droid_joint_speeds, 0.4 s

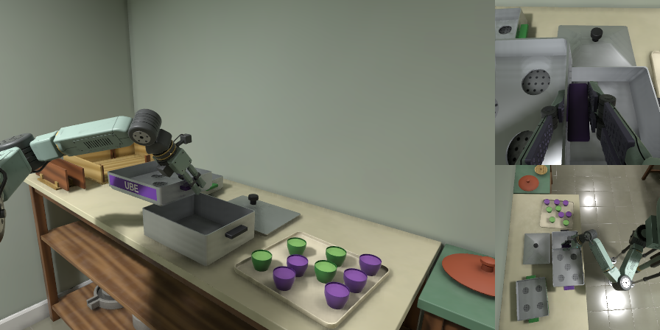R joints -74 92 72 125 113 84 -62, 750 114 162, 63 14 -77, 21 -98 -1, 28. Torso joints 618. Base. Camera 265 -701 485, 63 73 -27, 76 -64 2

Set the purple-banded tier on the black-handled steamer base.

[0.21, 0.07, 0.04, -0.03, 0.02, 0.08, -0.17, 1.00, 0.000, 0.000, 0.000, 0.000]
